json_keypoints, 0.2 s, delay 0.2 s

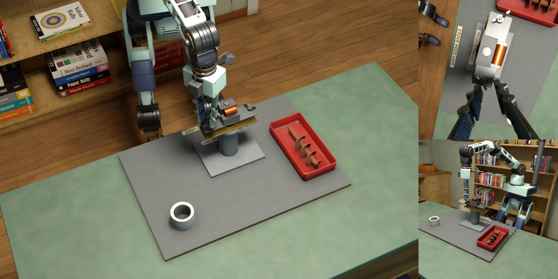R 688 29 215, 1 1 -100, 71 71 1, 27. Base. Camera 1741 -119 1388, -64 9 -77, 18 98 -3
{"arm": {"points": [687.1, 27.7, 335.4, 671.3, 12.0, 215.2, 704.5, 45.3, 215.7]}, "base": [0.0, 0.0, 0.000]}

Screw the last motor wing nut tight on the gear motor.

{"arm": {"points": [673.9, 23.9, 338.4, 668.4, 2.5, 218.1, 680.6, 47.8, 218.6]}, "base": [-0.1, 0.1, 0.000]}
